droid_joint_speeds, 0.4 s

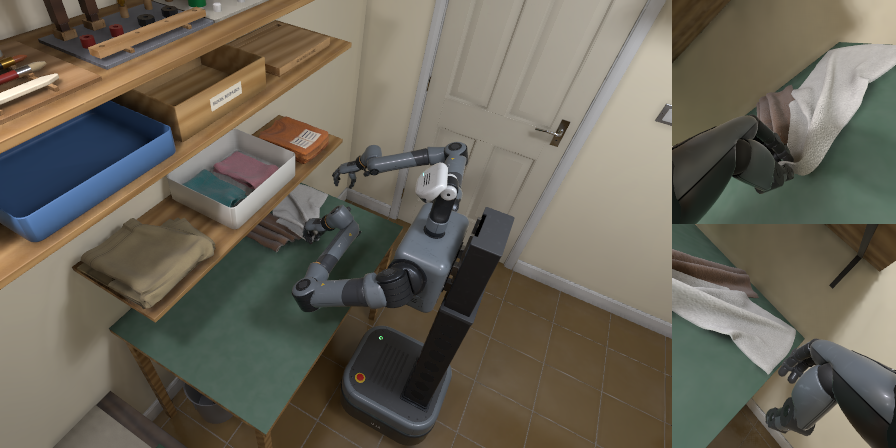R joints 17 98 -35 112 77 -31 20, 562 -420 82, 6 1 -100, 97 22 6, 48, tips 17 15 124, 26 79 124, 6 79 124, -15 79 121. L joints 58 28 -73 112 23 -96 92, 514 -61 68, 4 1 -100, -100 -7 -4, 0, tips 16 -40 123, 24 -57 125, 6 -57 125, -13 -49 121. Torso joints 556. Base. Camera -58 998 1365, 29 -64 -71, -88 -47 7

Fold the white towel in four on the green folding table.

[0.34, -0.62, -0.14, -0.28, -0.56, -0.39, 0.30, 0.50, 0.000, 0.000, 0.000, 0.000, 0.000, 0.000, 0.000, 0.000, 0.000, 0.000, 0.000, 0.000, 0.00, 0.00, 0.00, 0.00, 0.00, 0.00, 0.00, 1.00, 0.000, 0.000, 0.000, 0.000, 0.000, 0.000, 0.000, 0.000, 0.000, 0.000, 0.000, 0.000, 0.000, 0.000, 0.000, 0.000]
